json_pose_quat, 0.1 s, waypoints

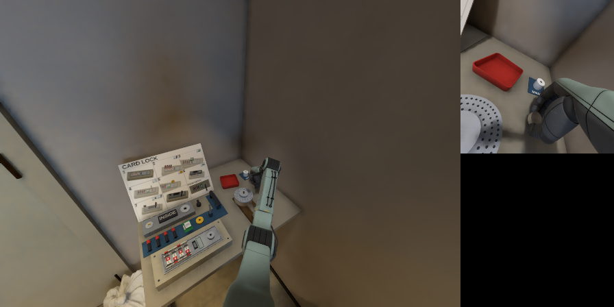R 801 -230 913, -1 0 -100, 100 8 -1, 23, tips 20 35 149, 30 77 150, 9 78 150, -13 51 67. Base. Camera 119 -9 1591, 84 -8 -54, -10 -100 0
{"arm": {"position": [0.801, -0.230, 0.913], "rotation": [0.002, -0.677, -0.736, 0.003], "gripper": 0.023, "thumb": [0.020, 0.035, 0.149], "index": [0.030, 0.077, 0.150], "middle": [0.009, 0.078, 0.150], "ring": [-0.013, 0.051, 0.067]}, "base": [0.000, 0.000, 0.000]}

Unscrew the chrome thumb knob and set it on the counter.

{"arm": {"position": [0.801, -0.231, 0.902], "rotation": [-0.001, -0.674, -0.738, 0.004], "gripper": 0.008, "thumb": [0.021, 0.048, 0.146], "index": [0.029, 0.071, 0.148], "middle": [0.008, 0.073, 0.148]}, "base": [0.001, 0.000, 0.001]}
